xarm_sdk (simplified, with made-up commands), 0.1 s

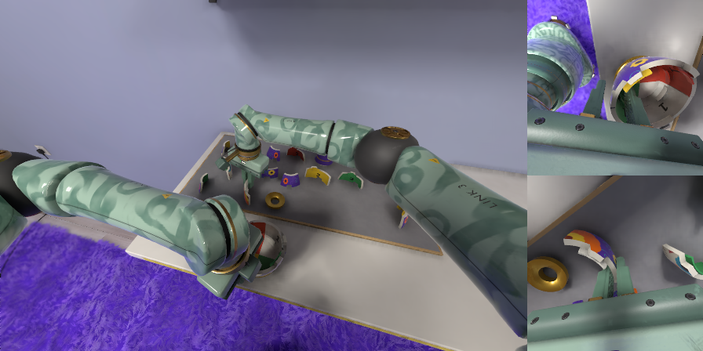R 602 -6 33, 4 5 -100, 63 78 6, 7. L 334 15 55, 13 -12 -98, 77 -62 17, 30. Base. Camera 191 -9 461, 71 -8 -70, -11 -99 0
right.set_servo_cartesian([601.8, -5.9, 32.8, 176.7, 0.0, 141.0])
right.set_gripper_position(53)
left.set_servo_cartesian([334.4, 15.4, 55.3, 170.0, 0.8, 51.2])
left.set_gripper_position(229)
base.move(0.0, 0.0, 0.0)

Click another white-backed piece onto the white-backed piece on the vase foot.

right.set_servo_cartesian([601.4, -5.8, 46.4, 176.7, 0.1, 140.9])
right.set_gripper_position(0)
left.set_servo_cartesian([332.3, 17.7, 69.2, 170.3, 0.4, 51.2])
